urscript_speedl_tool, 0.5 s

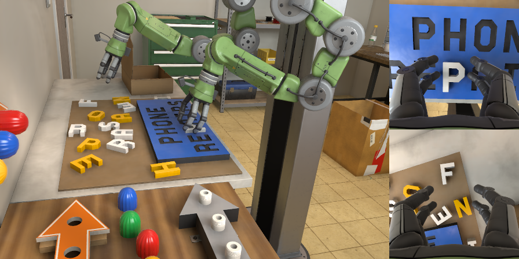R -325 350 1316, -36 93 -7, -3 6 100, 77, tips 18 -47 147, 18 46 147, -18 46 147, -18 -46 147. L 1 424 1043, -35 93 -10, -27 0 96, 60, tips 18 38 147, 18 -38 146, -18 -37 146, -18 37 146. Base. Camera 1292, 2 39 92, 100 -6 0

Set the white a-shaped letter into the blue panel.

speedl(in_tool([0.000, 0.000, 0.000, 0.00, 0.00, 0.00]), a=5) # right
rq_move(99) # right
set_thumb([0.000, 0.000, 0.000]) # right
set_index([0.000, 0.000, 0.000]) # right
set_middle([0.000, 0.000, 0.000]) # right
set_ring([0.000, 0.000, 0.000]) # right
speedl(in_tool([0.088, 0.006, -0.039, -0.06, -0.02, 0.04]), a=5) # left
rq_move(177) # left
set_thumb([0.000, -0.015, -0.001]) # left
set_index([0.000, 0.021, -0.002]) # left
set_middle([0.000, 0.020, -0.002]) # left
set_ring([0.000, -0.020, -0.002]) # left
set_base([0.000, 0.000, 0.000])
